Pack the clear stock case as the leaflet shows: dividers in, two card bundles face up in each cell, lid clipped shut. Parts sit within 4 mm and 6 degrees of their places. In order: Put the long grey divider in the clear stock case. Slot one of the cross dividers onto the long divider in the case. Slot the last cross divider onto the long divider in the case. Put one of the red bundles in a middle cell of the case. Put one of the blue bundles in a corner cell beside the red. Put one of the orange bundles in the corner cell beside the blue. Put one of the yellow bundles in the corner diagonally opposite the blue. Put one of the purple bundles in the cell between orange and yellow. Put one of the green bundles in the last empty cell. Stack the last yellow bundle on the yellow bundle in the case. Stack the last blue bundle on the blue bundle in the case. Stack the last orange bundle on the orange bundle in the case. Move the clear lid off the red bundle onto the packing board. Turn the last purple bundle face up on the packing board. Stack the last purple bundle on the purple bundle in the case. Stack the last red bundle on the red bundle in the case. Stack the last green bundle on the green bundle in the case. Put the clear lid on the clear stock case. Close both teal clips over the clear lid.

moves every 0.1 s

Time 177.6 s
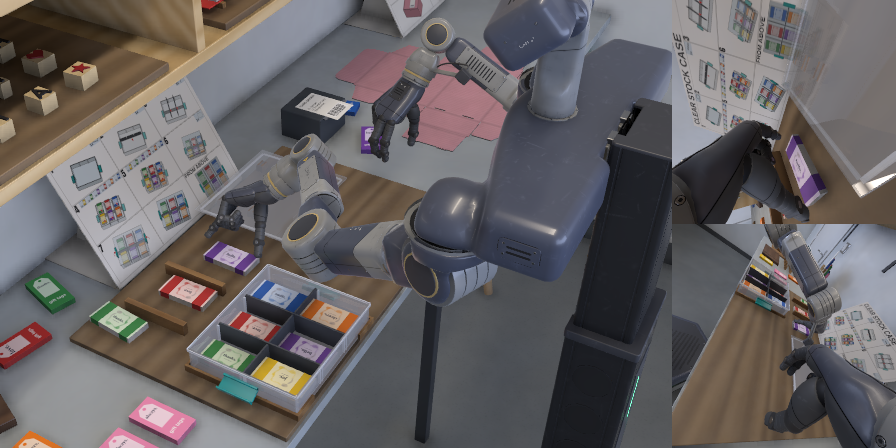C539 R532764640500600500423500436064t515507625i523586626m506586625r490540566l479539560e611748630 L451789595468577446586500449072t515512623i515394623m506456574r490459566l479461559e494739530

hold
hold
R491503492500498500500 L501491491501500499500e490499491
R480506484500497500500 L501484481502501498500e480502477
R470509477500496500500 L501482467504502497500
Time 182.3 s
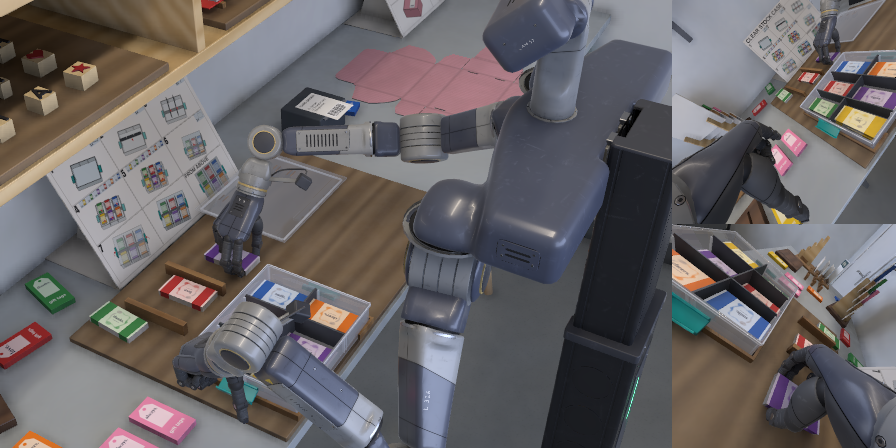C539 R457796587500600500449500414047t515512625i523575626m506574626r490540566l479539560e544743615 L458759471500600500564500424072t515512623i515394624m506456574r490459566l479461559e524761433

Ri500494499
Rt500505499i500498499m500497498l500500499
Rt500512498i500498499m500495498r500500498l500500498
Rt501516498i500497499m500493498r500500497l500500497
R502495500t501513499m500494499e499495503
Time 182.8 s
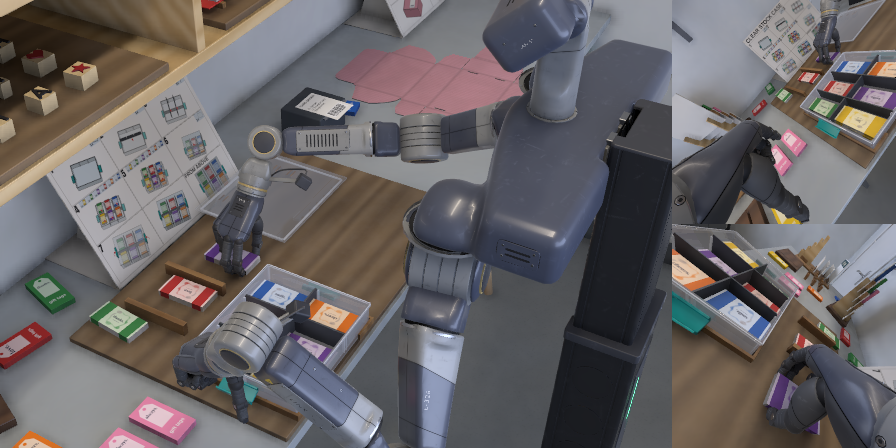C539 R457796587500600500449500414046t515513624i524574625m506574625r490540564l479539557e544743615 L458759472500600500564500424072t515512623i515394624m506456574r490459566l479461559e524761433

R502486499i499494499m500493499r500500497l501500497
R504475495r500500497
R510466486499500498500l501501498
R516465477498500497500m500493498r500500497l500500498
R520472468497500496500
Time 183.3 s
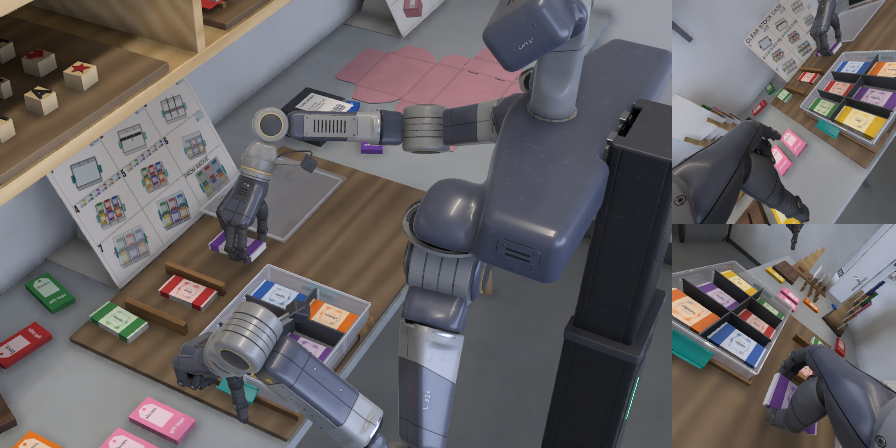C539 R461781579503600498449500414046t516513624i523573625m506573626r490540560l479540554e545740619 L458759472500600500564500424072t515512623i515394624m506456574r490459566l479461559e524761433

R524482462497500495500t500513499r500501497l500500498e502502501
R525489459497499494500e502503499
R526493459497499494500e501505497
R526496458496500494500r499501498l500501499e501507495
R526497458496500495500
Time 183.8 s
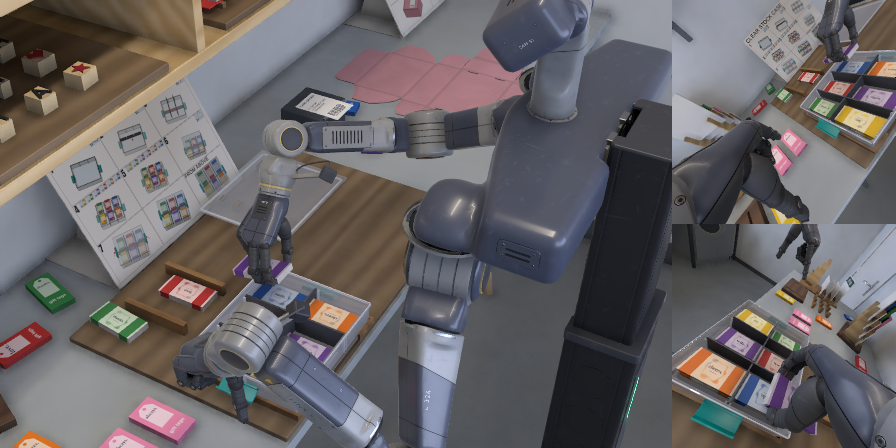C539 R475776556514599492449500414046t516513625i523573625m506573626r490541557l479541552e546743618 L458759471500600500564500424072t515512623i515394624m506456574r490459566l479461559e524761433

R526496458497500495500
R526496458497500494500r500501499l500501499
R526497458496500494500
R526497459496499495500e495505490
R526496460497499495500
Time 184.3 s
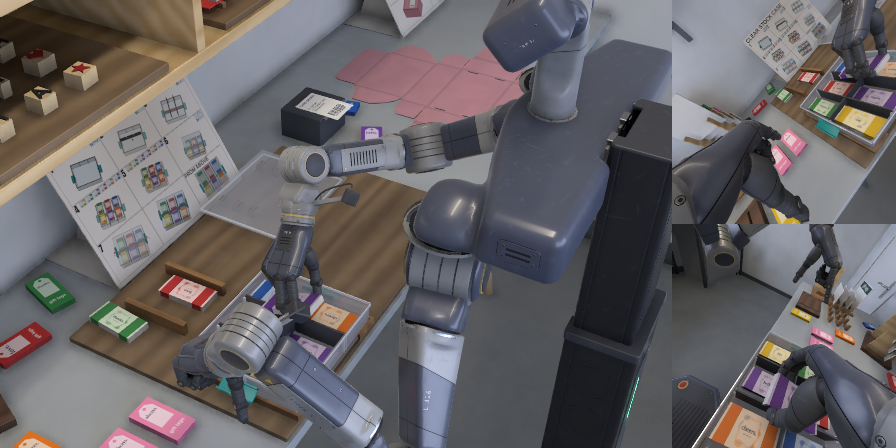C539 R489774533524596486450500414046t515513625i523573625m506573626r490542556l478542551e545747613 L458759471500600500565500424072t515512623i515394624m506456574r490459566l479461559e524761433

R523496464497500495500
R517498473497500496500
R511498484
R506499493
hold
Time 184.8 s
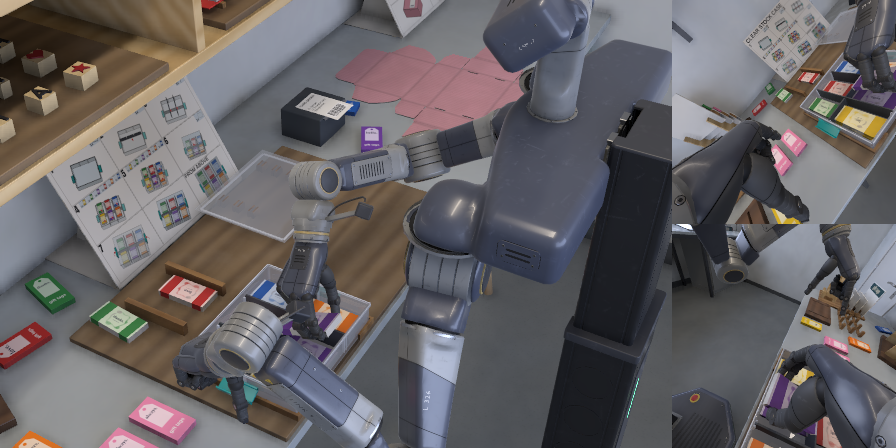C539 R496774522528595484450500413046t515513625i523573625m506573626r490542556l478542551e543749608 L458759471500600500564500424072t515512623i515394624m506456574r490459566l479461559e524761433

hold
hold
hold
R500510499501501501500
R499520498503501502500
R498522500
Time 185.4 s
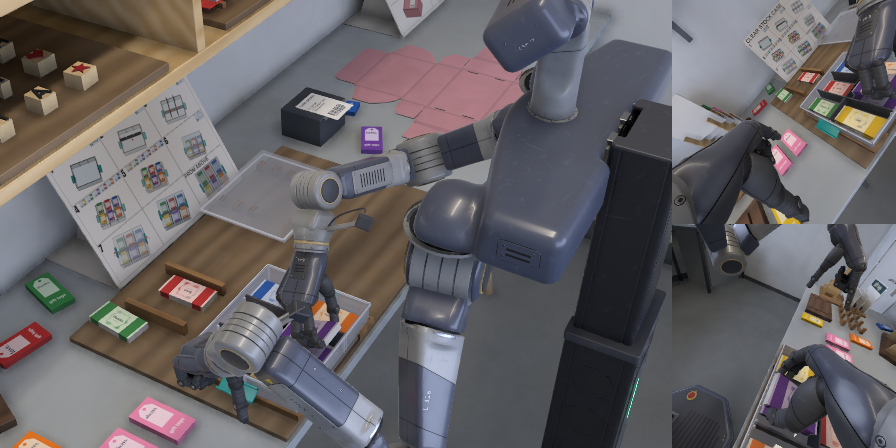C539 R495779522527595486449501414046t515513625i523573625m506573626r490542556l478542551e543750608 L458759472500600500564500424072t515512623i515394624m506456574r490459566l479461559e524761433

R497518502e502503499
R499510502
R500502501
hold
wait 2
R501500500t500506500i500497500m500496499
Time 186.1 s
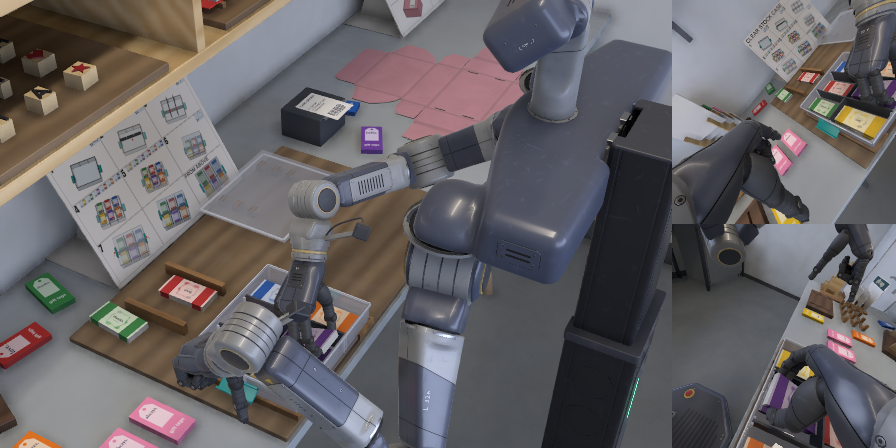C539 R494783522527595486449501414046t515513625i523573625m506573626r490542556l478542551e544751607 L458759471500600500564500424072t515512623i515394624m506456574r490459566l479461559e524761433

R501501501t499500500i500499500m500499500
Rt500499500i500502500m500502500
Rt500498500i500503500m500503500
R502499500t500497500i500505500m500504500
Rt500495500i500507500m500509500r500499502l500499501
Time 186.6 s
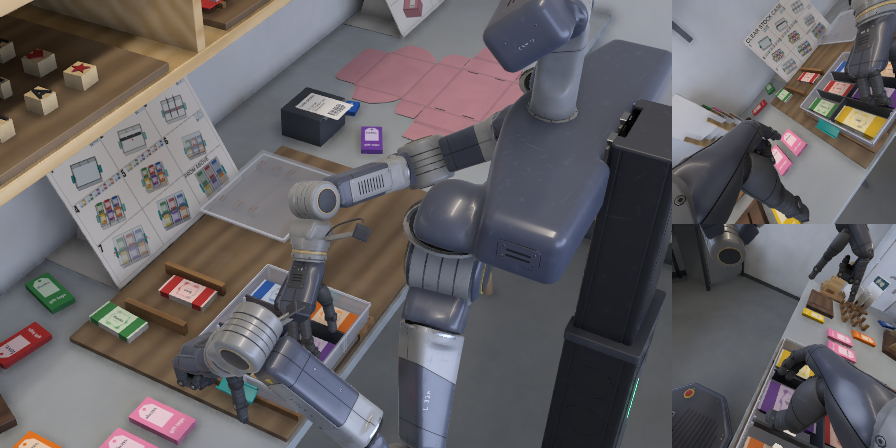C539 R494784522527595486449501414053t515509625i524577625m506577626r490542556l478542551e544751607 L458759472500600500564500424072t515512623i515394624m506456574r490459566l479461559e524761433

Rt500498500i500507500m500507500r500497503l501497503
Rt500501500r500499506l500499504
R501498501t500499500i500506500m500507500r500499504l500499503
R499489501501501500500t500490500i500513500m500517499r500500503l500500502
R496479503501504501500t500483499i500520500m500527498r500500502l500500503
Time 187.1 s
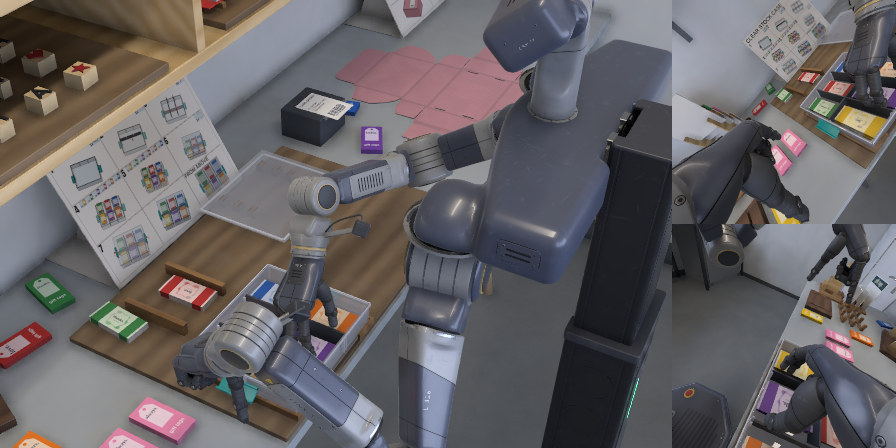C539 R493781523526596486448502415075t515503625i524591626m507593625r490540562l478540555e544750608 L458759472500600500564500424072t515512623i515394624m506456574r490459566l479461559e524761433

R489477509502509501500t500482498i500517499m500520499r500500502
R481481516503514501500m500509500r500500502l500500503
R477489518503517501500i500503499r500500502
R476496518503518501500r500500502l501500501e498492506
R476501518504518502500m500499500r500500502l501500501
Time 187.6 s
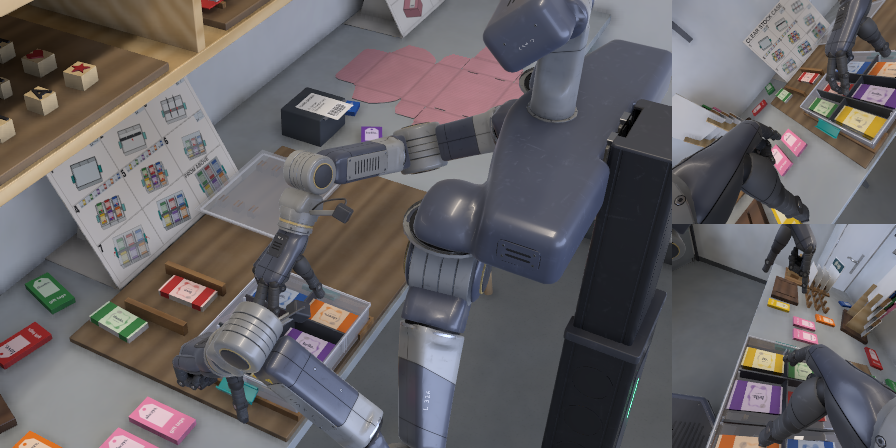C539 R481774531520597485426505433096t515488623i524605624m507607625r490540565l478540559e542745611 L458759472500600500564500424072t515512623i515394624m506456574r490459566l479461559e524761433

R476502518504517502500
R477502518504517502500l500499501
R477502518504518502500
R477503518503518501500
R477502518503517501500e494493499
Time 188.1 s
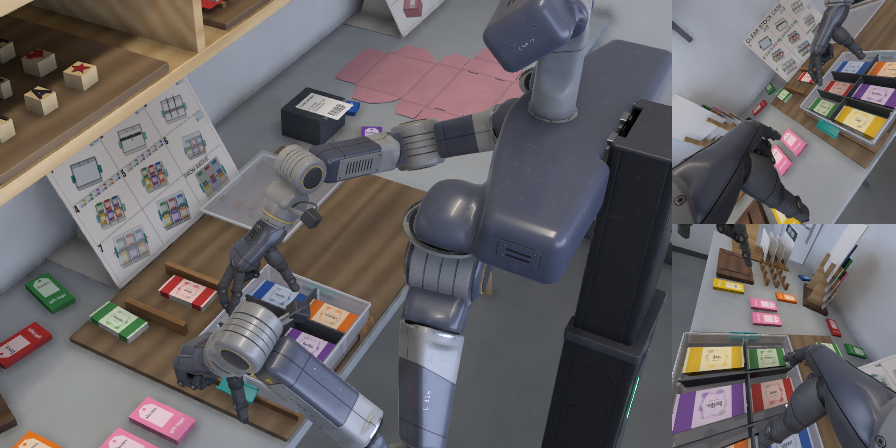C539 R467776541514598486408507462096t515488623i524606624m507606625r490540566l478539560e540744611 L458759472500600500564500424072t515512623i515394624m506456574r490459566l479461559e524761433

R476502518504517502500e493492498
R476502518504518502500e492493496
R477502517504518502500
R477502517504517502500
R477503518504517502500
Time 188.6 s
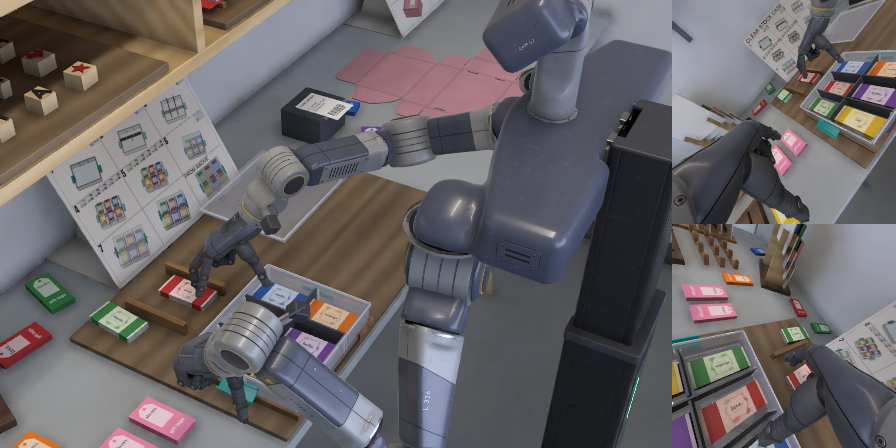C539 R453778551507599490400506495096t515488623i524606624m507606625r490540566l478539560e536740608 L458759472500600500565500424072t515512623i515394624m506456574r490459566l479461559e524761433

R477503518504517502500
R476502517504518502500
R476502517504518502500
R477504517504517501500e487488485
R477506518504517501500e486488483
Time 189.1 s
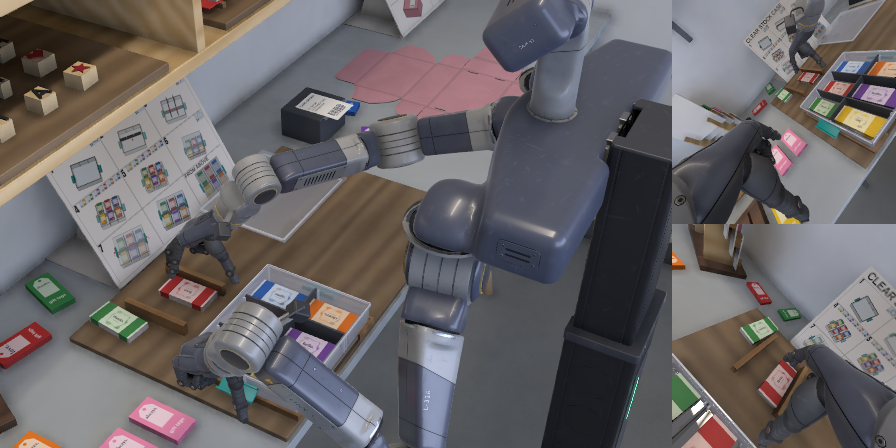C539 R439780561503600495404504528096t515488623i524606624m507606625r490540566l478539560e530736601 L458759471500600500564500424072t515512623i515394624m506456574r490459566l479461559e524761433

R477513518504517502500e487492479
R479519516504516502500
R486521510503511502500
R494520505501505501500
R499512502
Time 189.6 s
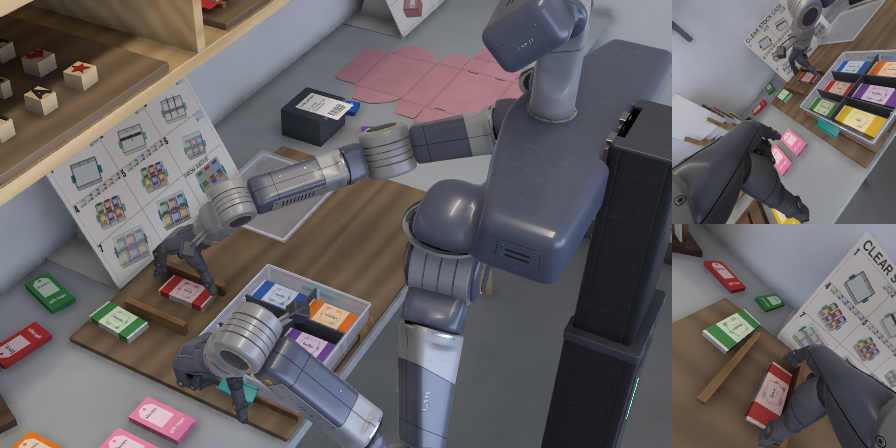C539 R431790567501600500412501547096t515488623i524606624m507606625r490540566l478539560e525734591 L458759471500600500564500424072t515512623i515394624m506456574r490459566l479461559e524761433

R501503501
R502500500500500501500
hold
hold
hold
R502506500
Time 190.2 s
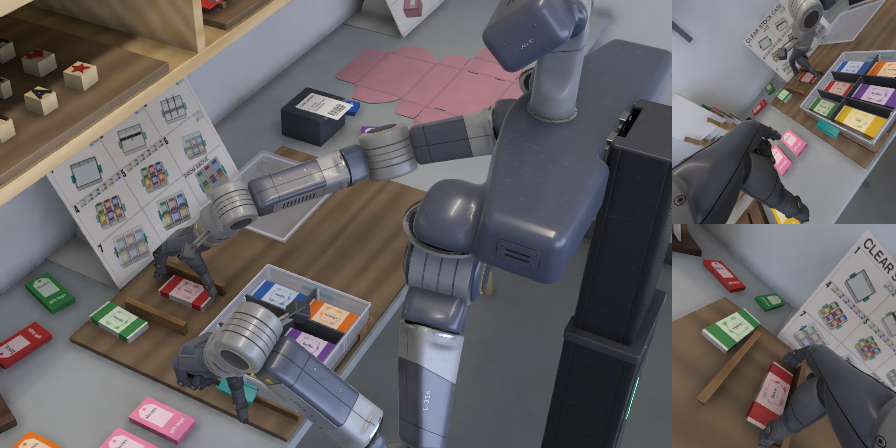C539 R431791567500600500412500547096t515488623i524606624m507606625r490540566l478539560e525734591 L458759471500600500564500424072t515512623i515394624m506456574r490459566l479461559e524761433

R502512500
R502510500
R501505500
hold
hold
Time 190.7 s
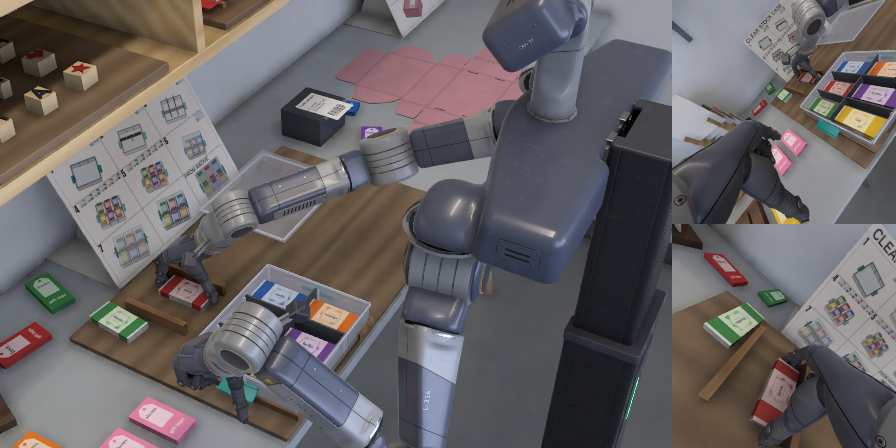C539 R431795567500600500412500547096t515488623i524606624m507606625r490540566l478539560e526736590 L458759471500600500564500424072t515512623i515394624m506456574r490459566l479461559e524761433

hold
R502500501t500510501i500495501m500494500
R502501501
Rt500509501i500494501m500494500
Rt500506501i500497501m500498500
Rt500509502i499493502m500495501r500500499l501501498
Rt500514503i499491503m500492502r500500497
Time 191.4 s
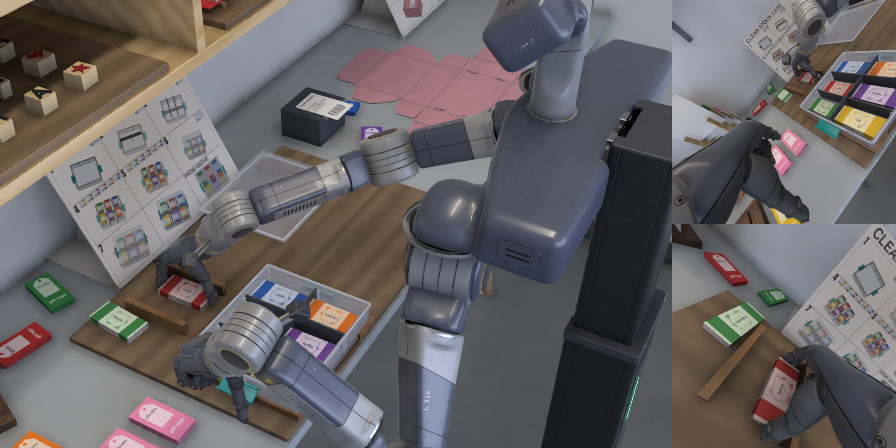C539 R431795567500600500412500547096t515492624i524604625m507604625r490540565l479539559e526736590 L458759471500600500564500424072t515512623i515394624m506456574r490459566l479461559e524761433

Rm500492501l501500497
Rt500515502r500500497l501500497
R501499500t500515502r500500497
R501491499r500500497l500500498
R501479499r500500497l500500498
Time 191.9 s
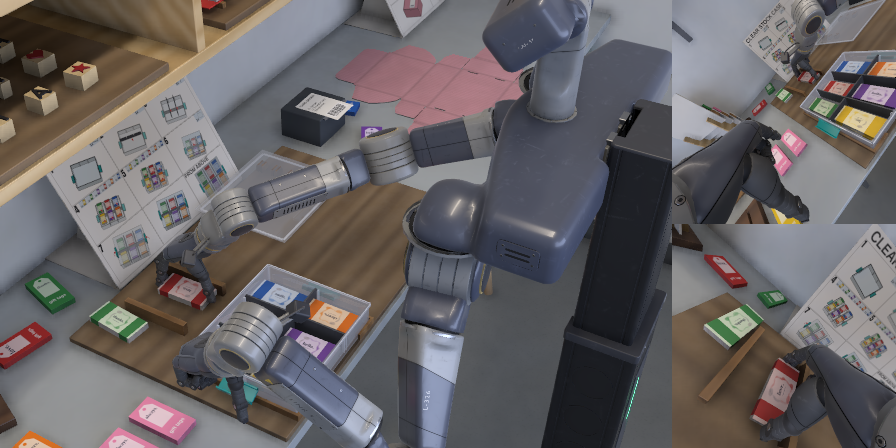C539 R431793566500600500412500547096t515492624i524603625m507603625r490540561l479539555e526736590 L458759472500600500564500424072t515512623i515394624m506456574r490459566l479461559e524761433

R506468504500497500500
R514463509500493500500i500492502r500501497l500501498e506493528
R525470516500488500500e515499539
R532480520500485500500e524507543
R535489522500483500500r499501498l500501498e530511541
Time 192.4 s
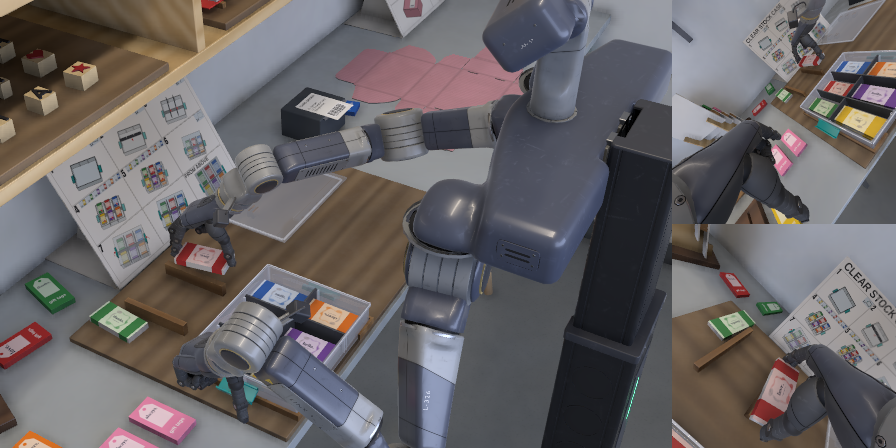C539 R442778574499600500405499530096t515492624i524603625m507603625r490541558l479540553e532735606 L458759472500600500564500424072t515512623i515394624m506456574r490459566l479461559e524761433

R536495522500483499500e533512536
R535502522499483499500e535513531
R534510521499483499500r500502499l500501499e536515527
R529522517500486500500e534517518
R522530513500489500500
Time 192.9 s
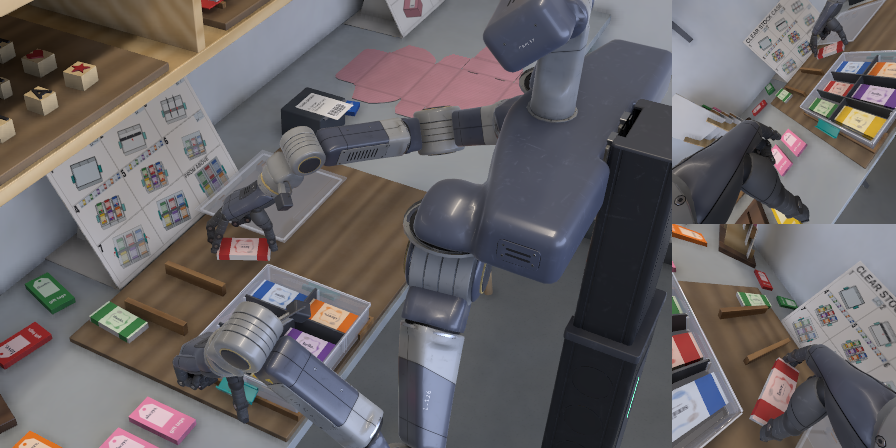C539 R458784584499600500400499501096t515492624i524603625m507603625r490543556l478542551e552743622 L458759472500600500564500424072t515512623i515394624m506456574r490459566l479461559e524761433

R513529507499493499500
R506522503
R502515501
R501510501
R502507500
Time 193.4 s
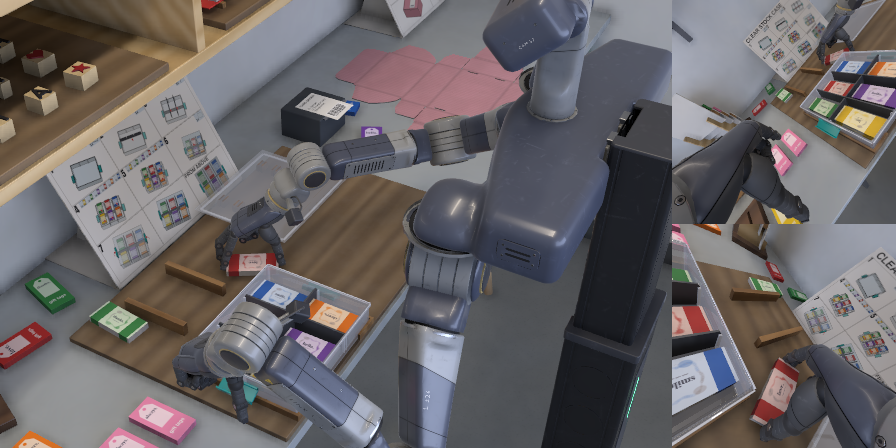C539 R461794586500600499400500497096t515492624i524603625m507603625r490543556l478542551e557749622 L458759471500600500565500424072t515512623i515394624m506456574r490459566l479461559e524761433

R502504500
hold
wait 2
R501500500t500508501i500496501m500497500
R501501500t500501500i500501500m500500501
Rt500499500i500501500m500502500
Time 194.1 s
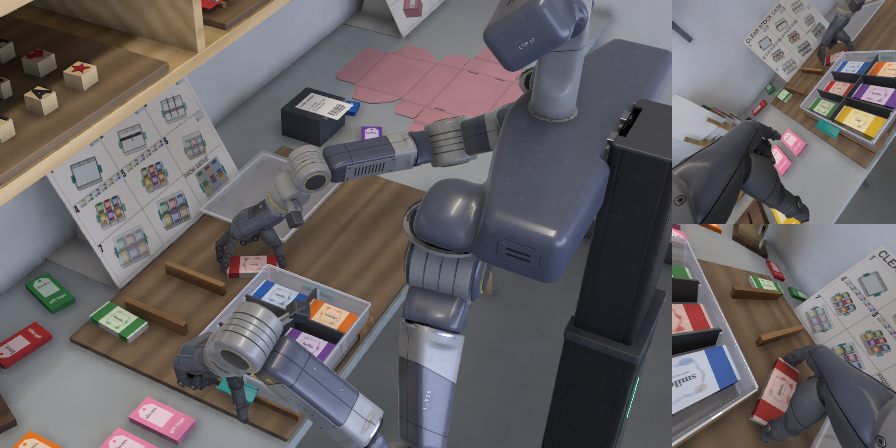C539 R461795586500600499400500497096t515492623i524605625m507604625r490543556l478542551e558749622 L458759472500600500564500424072t515512623i515394624m506456574r490459566l479461559e524761433

Rt500497500i500502499m500503500
Rt500496500
R501499501
R501496501i500503499
R502492500
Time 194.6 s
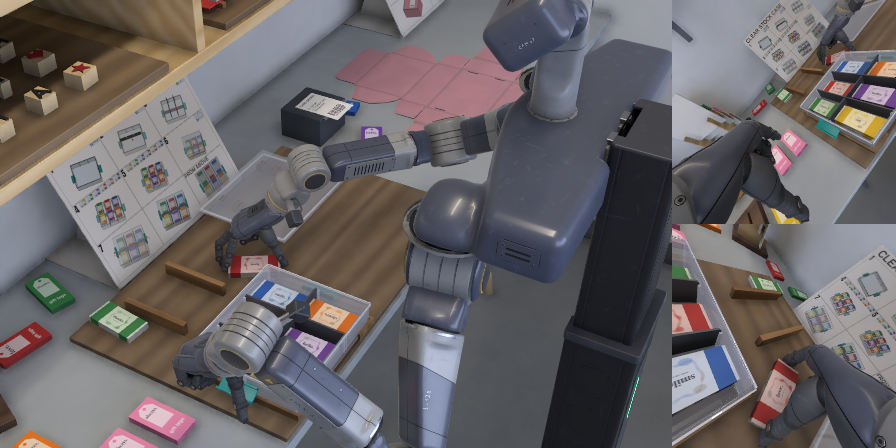C539 R461795586500600499400500497096t515487623i524604625m507606625r490543556l478542551e557749622 L458759472500600500564500424072t515512623i515394624m506456574r490459566l479461559e524761433

R502488500t500499500
R501487501r500499502l500499501
R501491501t499500500i499500500r500498506l501498505
Rt500501500i500499500r500498505l500498504
R501499500r500497505l501498506
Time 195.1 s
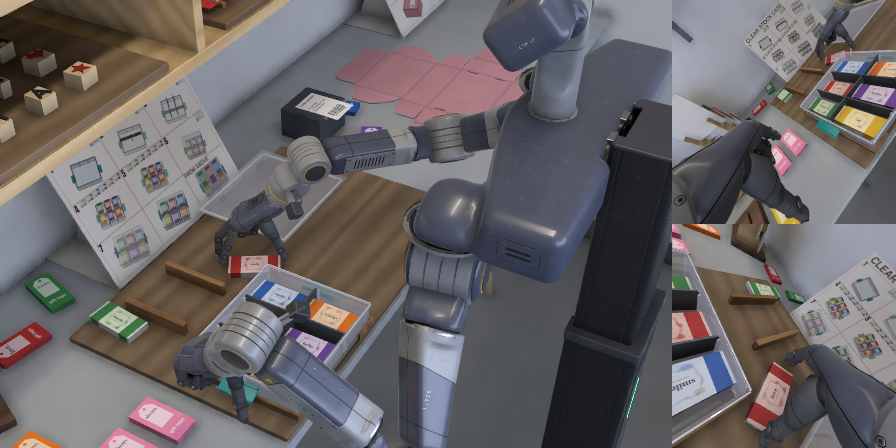C539 R461790586500600499400500497096t515487623i524605624m507606625r490541561l478540555e557748623 L458759472500600500564500424072t515512623i515394624m506456574r490459566l479461559e524761433

Rr500499505
Ri500501500l501499504
Rt502500500r500501503
Rt500500501
hold
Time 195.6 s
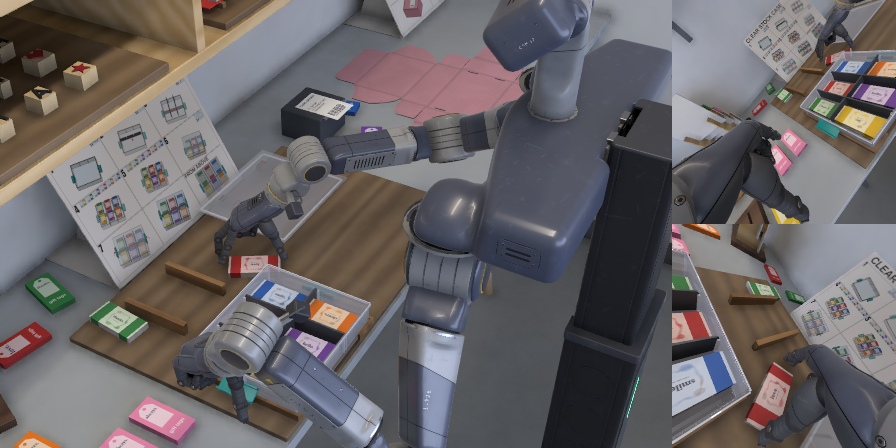C539 R461790586500600499400500497096t516488623i524606624m507606625r490540566l479539559e557748622 L458759472500600500564500424072t515512623i515394624m506456574r490459566l479461559e524761433

hold
Li501500500m500500504
Li504500501m499498521
Li507500501m498478542
Li507499500m500445545
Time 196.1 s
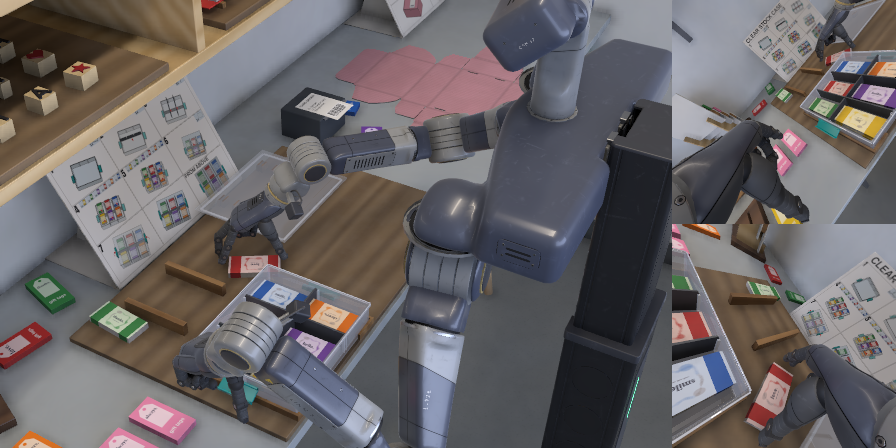C539 R461790586500600499400500497096t515488623i524606624m507606625r490540566l479539559e557748622 L458759472500600500564500424076t515512623i521394624m505447607r490459566l479461559e524761433

Lm501446529
Lm502459509
Lm501482500
hold
hold
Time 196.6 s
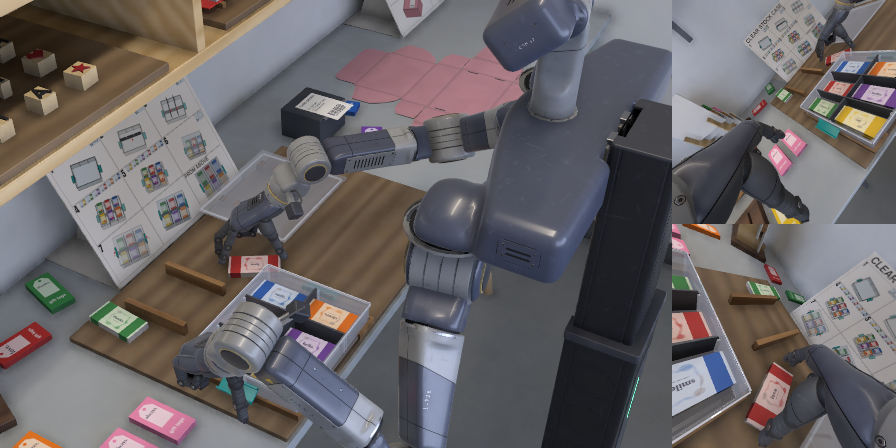C539 R461790586500600499400500497096t515488623i524606624m507606625r490540566l479539559e557748622 L458759472500600500564500424096t515512623i523396625m506394626r490459566l479461559e524761433

R511496506e508499507 L501502512500502500500t500489501i500506500m500507499
R522492512500501501500e519501512 L500506526500505500500t500484502i500512501m500512500
R533489520500502500500 L500508540500507500500t500485501i500512500m500512500
R541487525500503500500 L499510549500508500500t500490500i500511500m500513500
R545486527500503500500 L499512553500509501500t500498500i501500500m500502500r500500499
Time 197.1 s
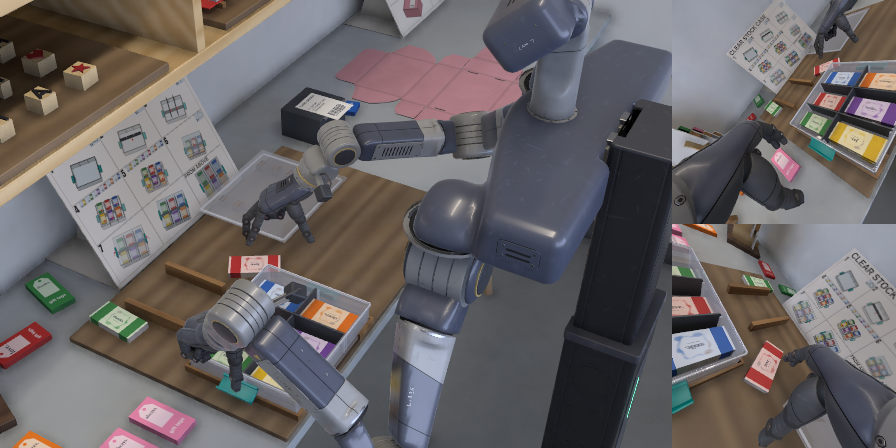C539 R476785595499600499400499501096t515488623i524606624m507606625r490540566l479539559e570750628 L457763490501600500555499417069t515494625i523411626m506410625r490459566l479461559e519762437

R546486526500502499500e544502511 L499512553500509501500t500492500i500503500m500505500r500500498l500499498
R545485526500502499500e544499509 L498511552500509500500t500499500i500499500m500501500r500501500l500499500
R545485526500503499500e545498505 L498512552500509500500t500495500i500503500m500504500r500501500
R545485526500503499500e545498502 L498512552501509501500t500502500i500502500r500500501l501500501
R545486526500502499500e545497499 L498512553501509501500t500499500i500501500
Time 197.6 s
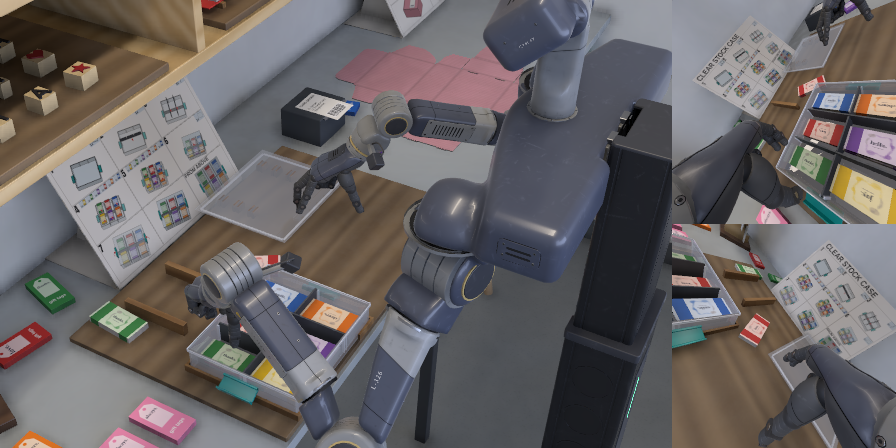C539 R500777609499600499400499506096t515488623i524606624m507606625r490540566l479539559e596751631 L456770519500600499540499408064t515491625i524412626m506413625r490460566l479460559e506762445

R545485527500502499500e545496496 L498512553501508500500t500494500i500503500m500503500r500499498l500500499
R545485527500503499500e545495493 L498512552500508500500t500501500i500499500m500501500r500499500l500501500
R545486527500503499500e544494490 L498512552500509501500i500501500r500500501
R545486527500502499500e543493487 L497512552501509501500m500499500l500500501
R545485526500502499500e540492485 L497512552501509501500
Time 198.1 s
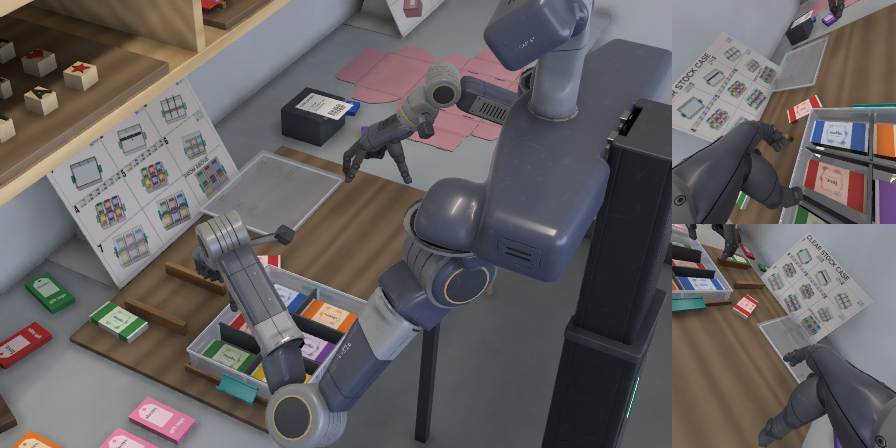C539 R525770624499600500401500510096t515488623i524606624m507606625r490540566l479539559e621748625 L454777549500600499524499403063t515492625i524413626m506414625r490460566l479461560e490758459

R545485526500503499500e538492483 L497512552501509501500
R545485526500503499500e534492481 L497512552501509500500
R544485526500503500500e531492480 L497513551501508500500
R544485526 L497515550501508501500
R542486524500502499500e515502482 L497517546501508501500
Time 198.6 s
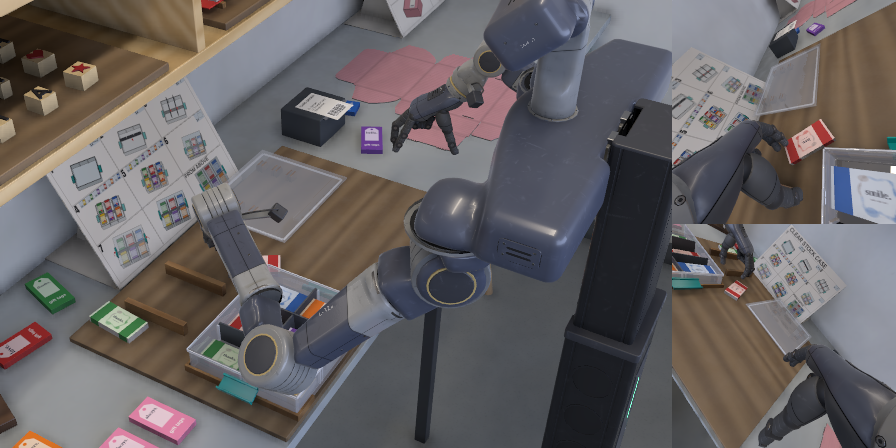C539 R549761639500600500401499515096t515488623i524606624m507606625r490540566l479539559e639744614 L453785578500600499507499400064t515492625i524413626m506414625r490460567l478461560e480751479

R533489519500502499500e499514486 L497517533501506500500
R522493512e491518492 L497515519502503500500
R511496505500501500500e493510497 L497509507
R503498500e497502501
Re498499502 L500499499
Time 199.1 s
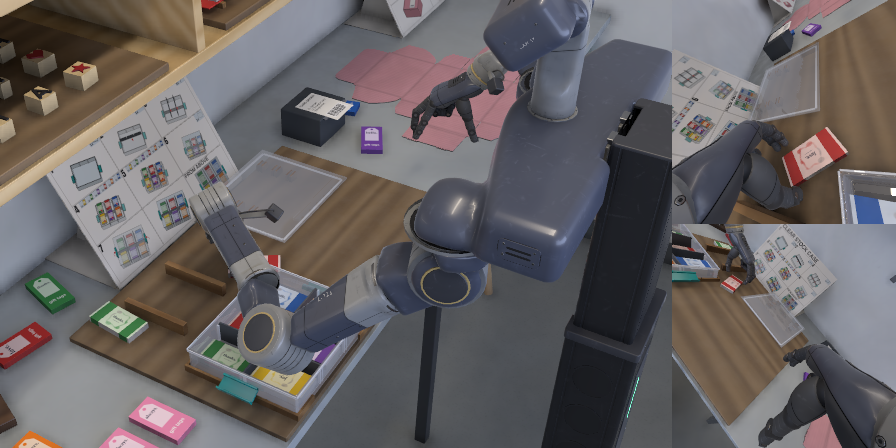C539 R557759644499600500402499517096t515488623i524606624m507606625r490540566l479539559e639750609 L452791585500600500503500400064t515492625i524413626m506414625r490460567l478461560e479750488

L501499499
hold
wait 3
L500499498
R500499497 L500498497
hold
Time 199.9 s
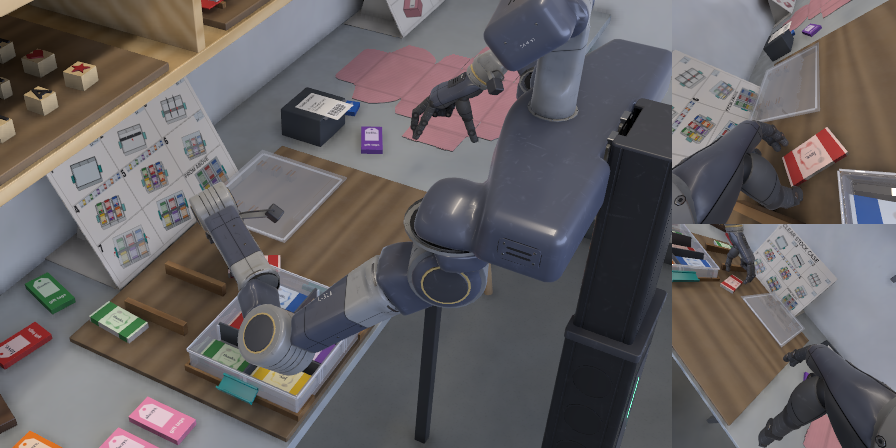C539 R557759643500600500402500517096t515488623i524606624m507606625r490540566l479539559e638750609 L452791585500600500503500400064t515492625i524413626m506414625r490460567l478461560e479750488

hold
L500500499
hold
L500500499t500498500i500503500m500504500
L501506500t500497500i500504500m500505500
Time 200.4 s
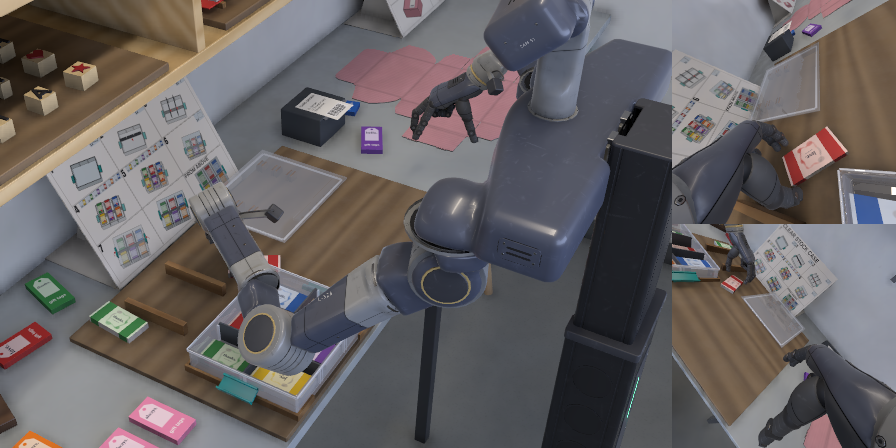C539 R557759643500600500402500517096t515488623i524606624m507606625r490540566l479539559e638750609 L452791585500600500503500400063t515492625i524414626m506414625r490460567l478461560e479750488

L501512500500499500500i500504500m500505500
L501511500t500497500i500504500m500505500
L501507500t500497500i500505500m500505500
L501504499t500497500m500505500
Lt500497500i500505500m500505500
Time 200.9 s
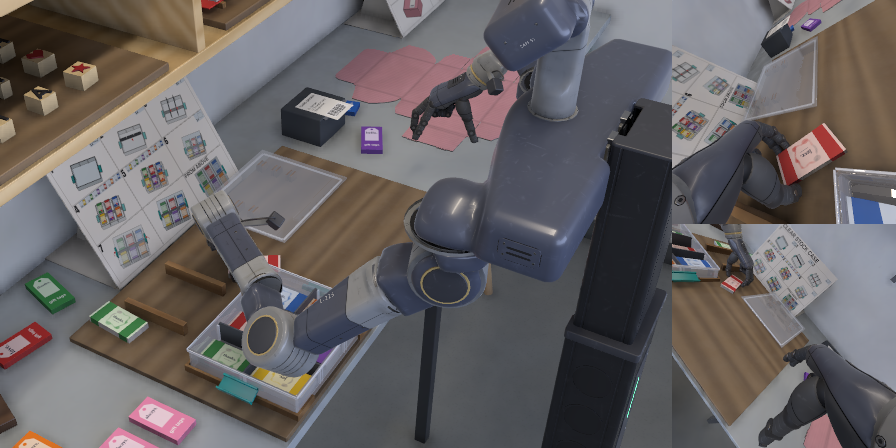C539 R557759643500600500402500517096t515488623i524606624m507606625r490540566l479539559e638750609 L452796586500600500504500400051t515487625i524421626m506423625r490460567l478461560e481752489

Lt500496500i500505500m500505500
Lt500501500i500506500m500501500
Li500503500m500499500
Lt500495499m500502499r500500499
Lt500489499i500503499m500505499r500500497l501500498
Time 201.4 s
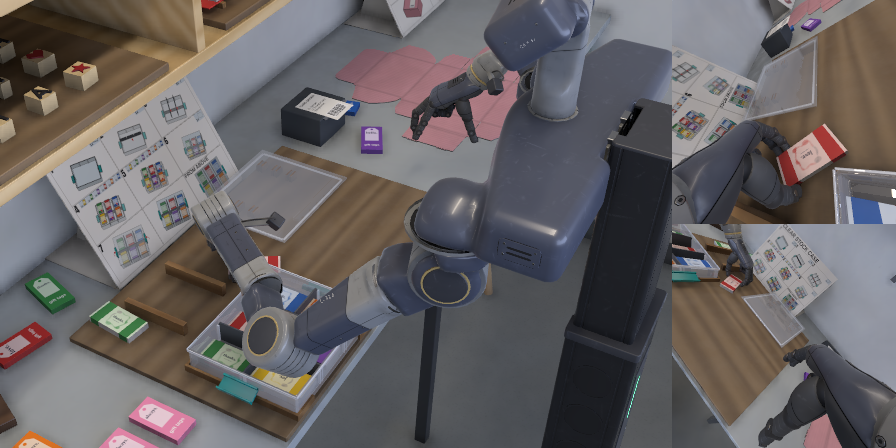C539 R557759643500600500402500517096t515488623i524606624m507606625r490540566l479539559e638750609 L452796586500600500504500400049t515488625i524425626m506424625r490460566l478461560e481752488

Lt501486498i499505499m500506498
L500497499m500506499r500500497l501500497
L500488499t501487499i499507499m500507499r500500497
L501476498r500500497l501500497
L502464493500502502500r500500497e490487495
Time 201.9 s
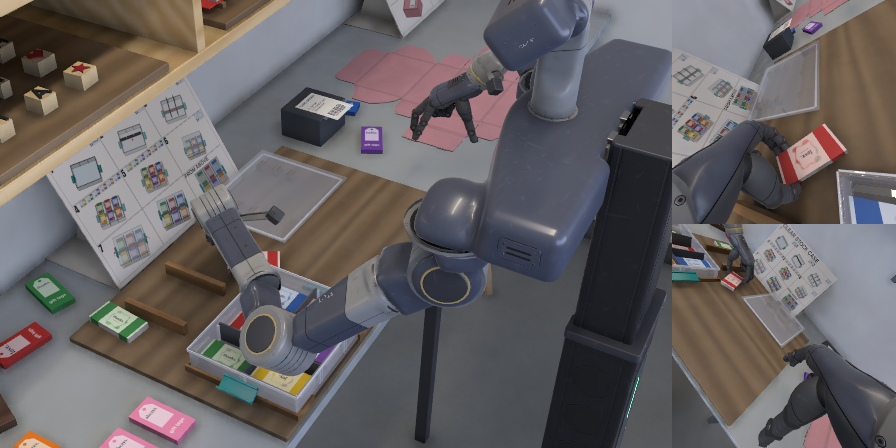C539 R557759643500600500402500517096t515488623i524606624m507606625r490540566l479539559e638750609 L452791585500600500504500400046t515486625i523425626m506426625r490460562l479461556e479750488

L503458487500505503500e489485490
L504467475501509505500r500500497l500500498e495494480
L505482464502513507500e502505470
L506492458502515508500e508510465
L507494458502516509500r500499498l500499498e511510466
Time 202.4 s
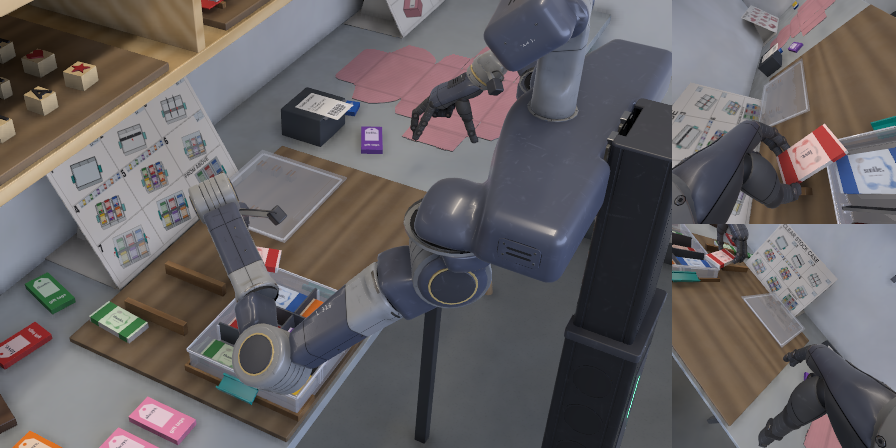C539 R557759643500600500402500517096t515488623i524606624m507606625r490540566l479539559e638750609 L454777571489599504485502401046t515486625i524425626m506426626r490460558l479461553e478749475

L507496458502516509500e513509467
L507496458502516508500
L506496459502516508500t501487498r499499499l500499499
L506497461502515508500
L505497469501511506500
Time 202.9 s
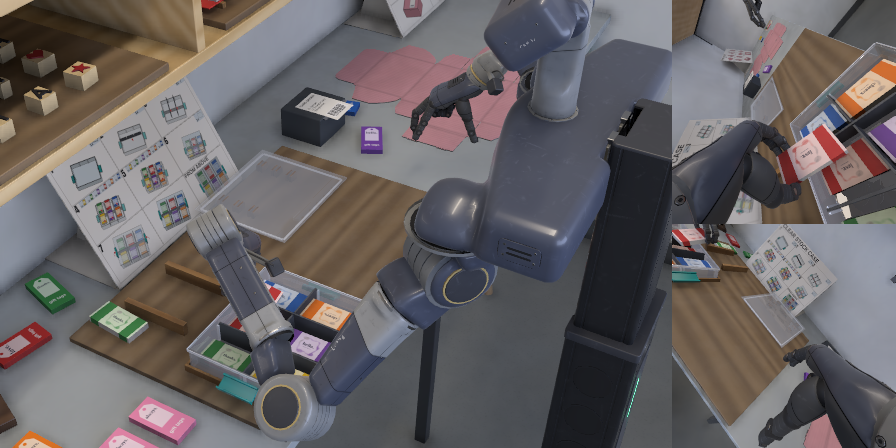C539 R557759643500600500402500517096t515488623i524606624m507606625r490540566l479539559e638750609 L457774549474596514457501410046t515486625i524425626m506426626r490459556l478459551e487755458

L504498479501508504500r500498499l500499500
L502499490
hold
L500500499
L500500499499500500500
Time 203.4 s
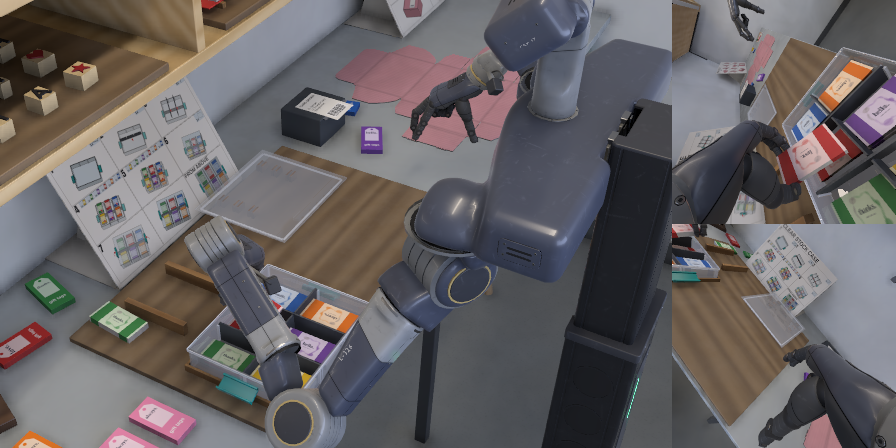C539 R557759643500600500402500517096t515488623i524606624m507606625r490540566l479539559e638750609 L457774544472595516450500413046t515486624i524425626m506426626r490457556l478458551e490756454

L501499499
hold
hold
hold
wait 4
L503511501502502500500
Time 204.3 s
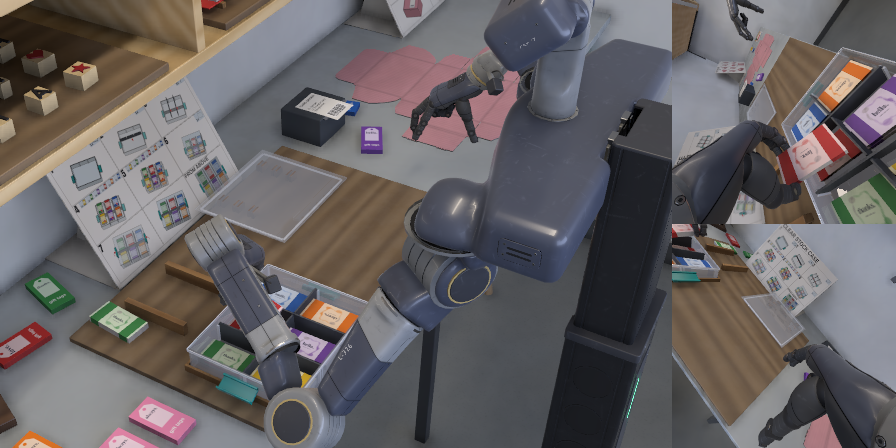C539 R557759643500600500402500517096t515488623i524606624m507606625r490540566l479539559e638750609 L457774544472595516450500413046t515486624i524425626m506426626r490457556l478458551e490755454

L505521501503503501500
L505523500
L504518498501500500500e512508497
L503510498e507504497
L502503499e502501499
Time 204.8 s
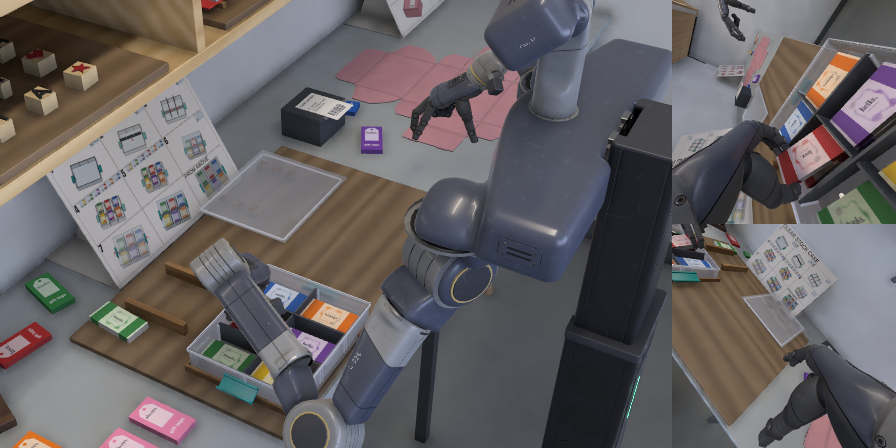C539 R557759643500600500402500517096t515488623i524606624m507606625r490540566l479539559e638750609 L459784544472594519448502414046t515486624i524425626m506426626r490457556l478458551e496761454

hold
hold
hold
L500499499499500501500
L500499499498500501500
L501499499498500501500
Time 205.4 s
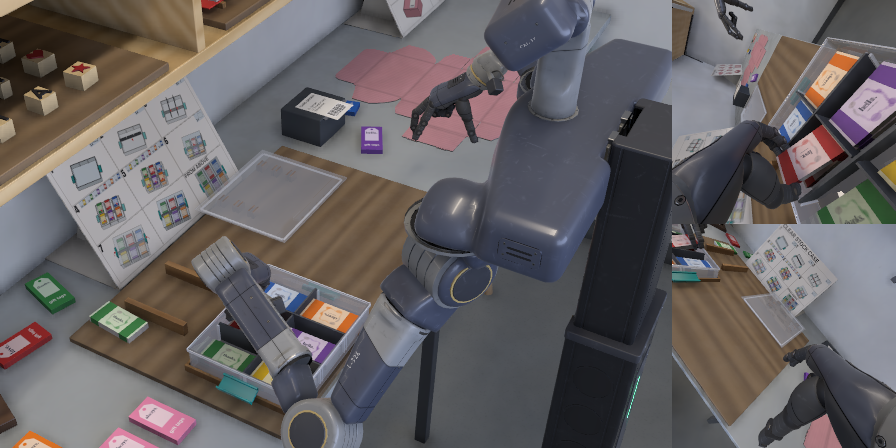C539 R557759643500600500402500517096t515488623i524606624m507606625r490540566l479539559e638750609 L459784544471594517448500414046t515486624i524425626m506426626r490457556l478458551e496760454

hold
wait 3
L500500499t500494500i500503500m500503499
L500501499t500499500i500501500m500501500
Lt500502500i500498500m500498500
Lt500502500i500497500m500497500
